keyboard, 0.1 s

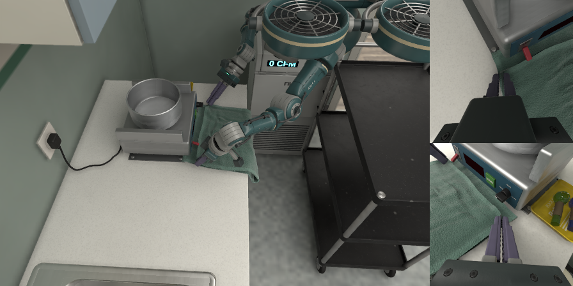R -20 854 880, -59 65 -47, -62 -1 78, 3. L -55 864 600, -44 87 20, 44 2 90, 9. Camera 1796, 0 79 62, 100 0 0

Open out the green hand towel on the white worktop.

R> z3 L> d1 w1 x4
